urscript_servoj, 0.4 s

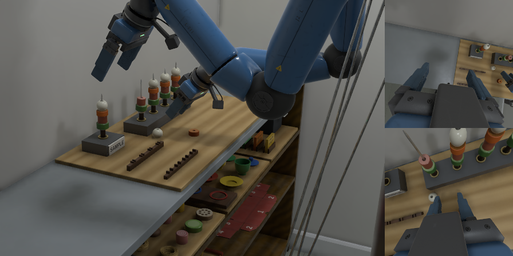R joints 1 -10 103 -13 -57 22, 500 -264 83, 58 -19 -79, -32 -95 -1, 41. L joints -12 13 122 0 -105 0, 549 118 308, 49 -10 -87, -21 -98 0, 94. Torso joints 803. Base. Camera 108 1289 651, 20 -91 -36, -97 -22 2
servoj([0.0176, -0.1775, 1.7929, -0.2199, -0.9931, 0.3767]) # right
rq_move(144) # right
servoj([-0.2068, 0.2277, 2.1339, -0.0020, -1.8374, -0.0040]) # left
rq_move(0) # left
set_torso([0.803])
set_base([0.000, 0.000, 0.0000])

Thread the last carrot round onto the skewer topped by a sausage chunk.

servoj([-0.0243, -0.2767, 1.8312, -0.3249, -1.0205, 0.5861]) # right
servoj([-0.2067, 0.2281, 2.1325, -0.0020, -1.8366, -0.0041]) # left
set_base([0.000, 0.000, 0.0001])
